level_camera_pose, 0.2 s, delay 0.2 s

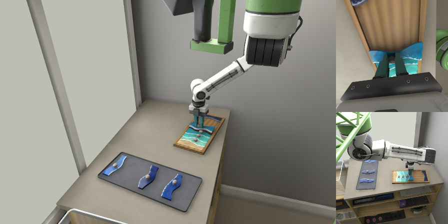R 147 753 1143, 4 100 -3, 88 -5 -47, 21. Base. Camera 802, -2 50 86, 100 4 0
R537688536504600497588495453021 B500500500

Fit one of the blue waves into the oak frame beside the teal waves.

R536690536504600497588495453012
